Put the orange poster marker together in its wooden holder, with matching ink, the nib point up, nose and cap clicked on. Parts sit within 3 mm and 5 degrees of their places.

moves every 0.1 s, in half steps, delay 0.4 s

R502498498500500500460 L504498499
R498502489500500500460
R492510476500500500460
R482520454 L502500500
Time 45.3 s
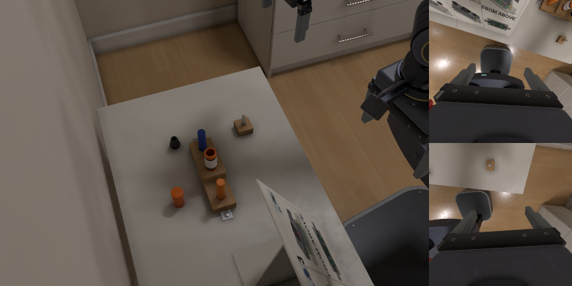C555 R529676447500600500451500587110e604597459 L564662359500600500452500587110e638597334

R471528434
R464534418500500502460
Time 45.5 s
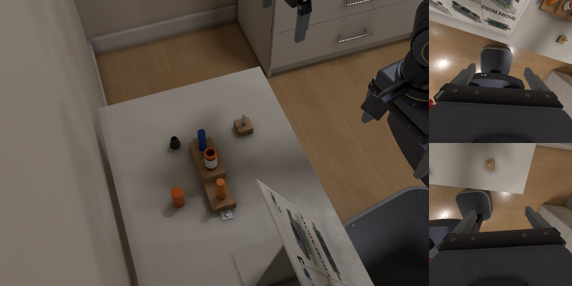C555 R529676447500600500451500587110e604597459 L564662359500600500452500587110e638597334

R461538414500500502460
R461540412500500502468
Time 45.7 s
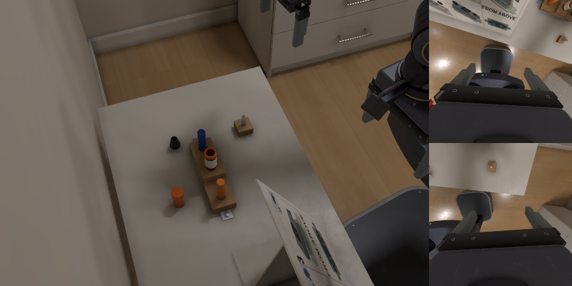C555 R527678442501600500451500587103e600598459 L564662359500600500452500587110e638597334

R462540410
R460540407
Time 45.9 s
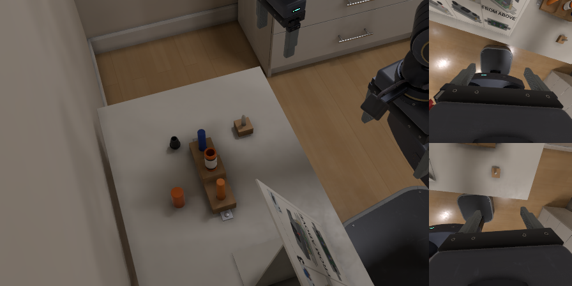C555 R523682434500600500452500587074e594599458 L564662359500600500452500587110e638597334

R458540409
R459540411
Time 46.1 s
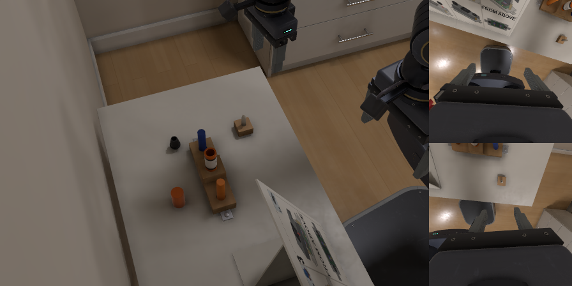C555 R519686425500600500452500588045e586600455 L564662359500600500452500587110e638597334

R462540410
R461540412
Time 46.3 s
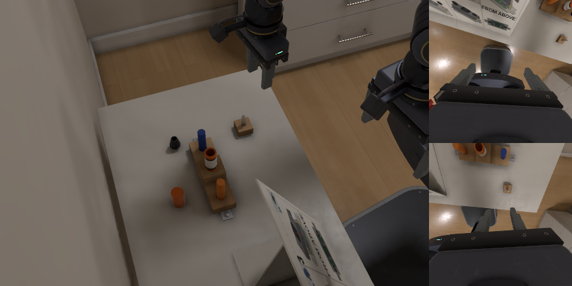C555 R516689418500600500452500587042e582601453 L564662360500600500452500587110e638597334

R460540409
R461540412
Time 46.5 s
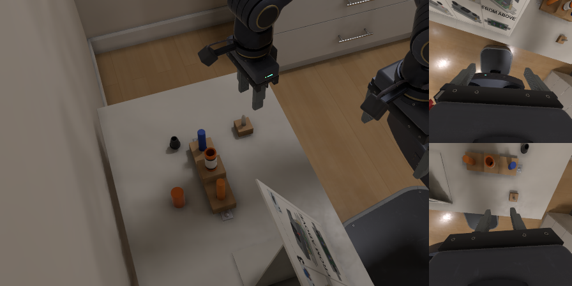C555 R511694408500600500452500588042e574604449 L564662359500600500452500587110e638597334

R462538416
R469538433
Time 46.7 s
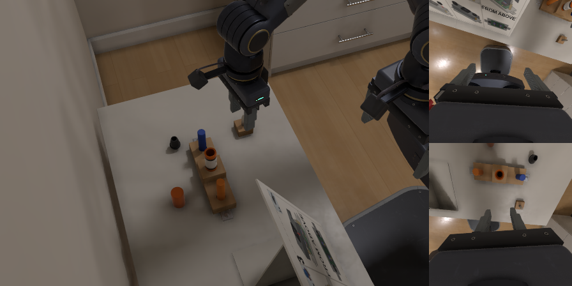C555 R505699397500600500452500587042e563610440 L564662359500600500452500587110e638597334

R481538460
R493532482
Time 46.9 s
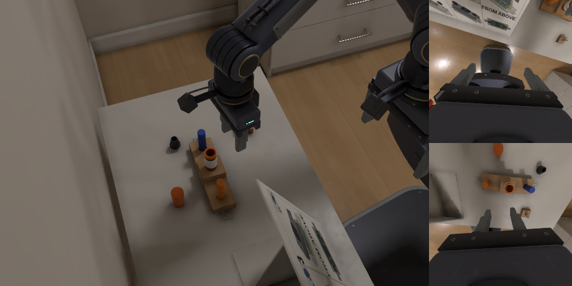C555 R501703388500600500452500587042e557614434 L564662359500600500452500587110e638597334

R499522496
R502512500
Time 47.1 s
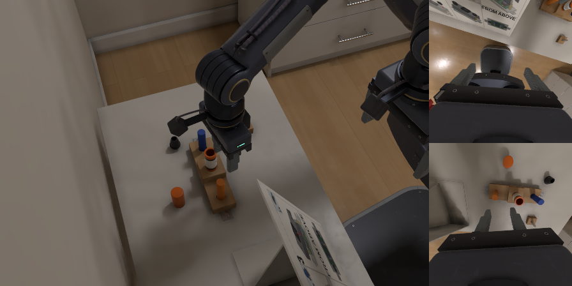C555 R498708380500600500451500587042e552619427 L564662359500600500452500587110e638597334

hold
hold
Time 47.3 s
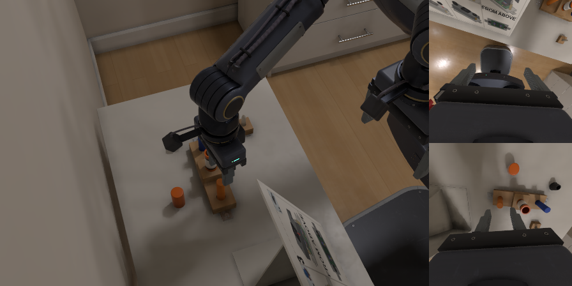C555 R496711378500600500452500587042e551620426 L564662359500600500452500587110e638597334

hold
hold
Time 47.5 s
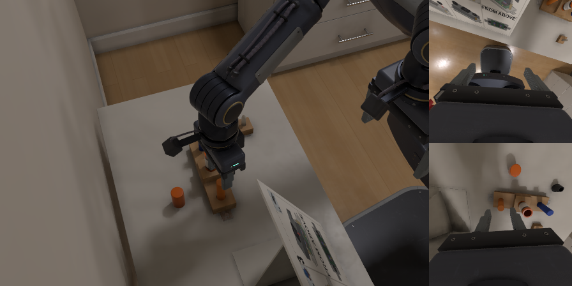C555 R496713378500600500452500587042e550622425 L564662359500600500452500587110e638597334

hold
hold
R504496499
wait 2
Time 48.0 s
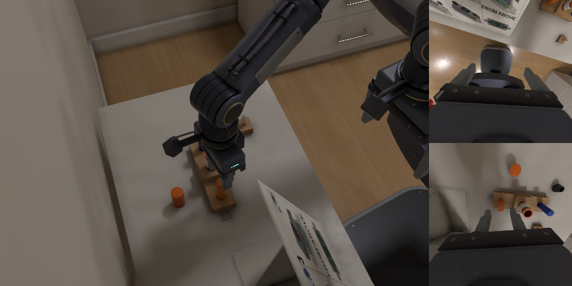C555 R496713378500600500452500587042e550622425 L564662359500600500452500587110e638597334

R502498500
hold
hold
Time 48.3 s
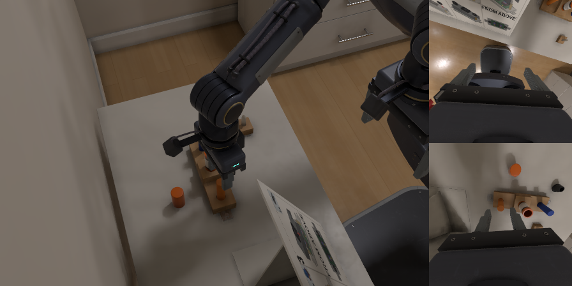C555 R496713378500600500452500587042e550622425 L564662359500600500452500587110e638597334

R502508500
R502526500500500500486
R502536502
R502534502
R502522500
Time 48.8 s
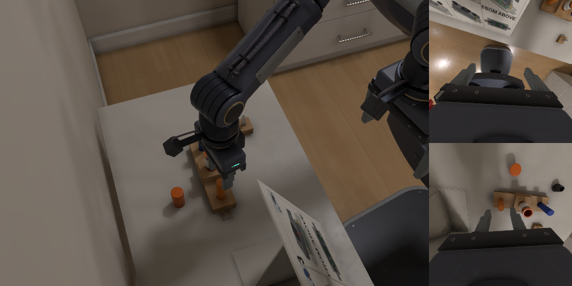C555 R496713378500600500452500587042e550622425 L564662359500600500452500587110e638597334

hold
hold
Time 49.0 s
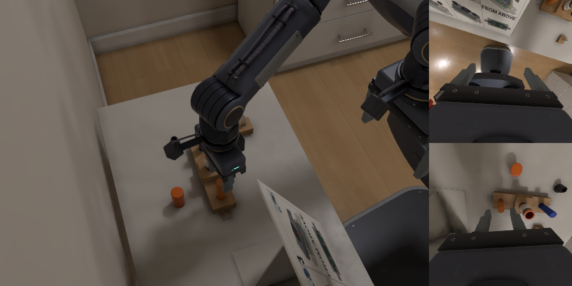C555 R496717378500600500451500587042e550622425 L564662359500600500452500587110e638597334

R502498500500500500481
hold
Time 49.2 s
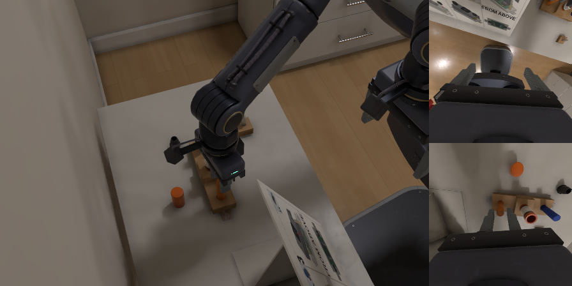C555 R496720378500600500452500587028e548624424 L564662359500600500452500587110e638597334

R502498498
hold
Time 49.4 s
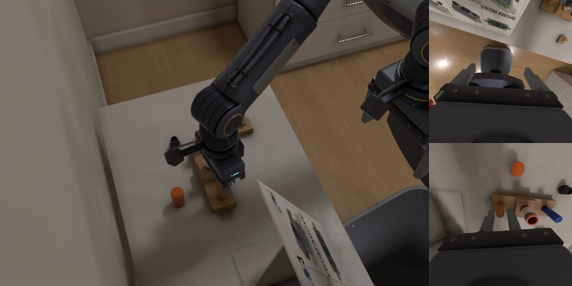C555 R496721378500600500452500587028e548624424 L564662359500600500452500587110e638597334

hold
R502498500
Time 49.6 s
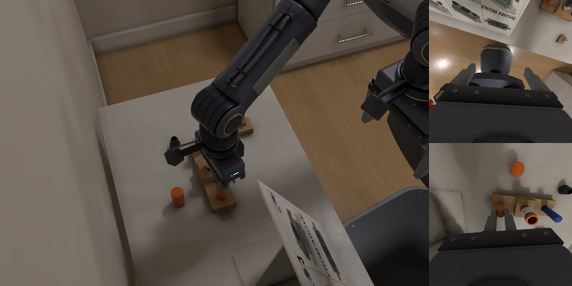C555 R496721378500600500452500587016e548624424 L564662359500600500452500587110e638597334

hold
hold
R502482500
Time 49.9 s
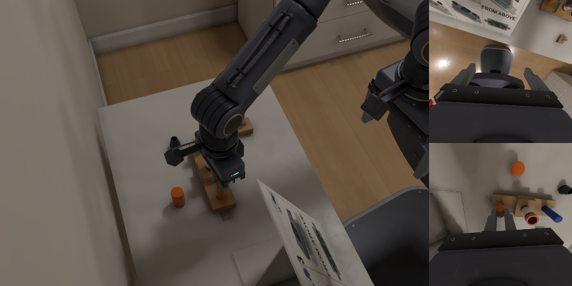C555 R496721378500600500452500587016e548624424 L564662359500600500452500587110e638597334

R502464500
R502440502
R500426510
R493414529
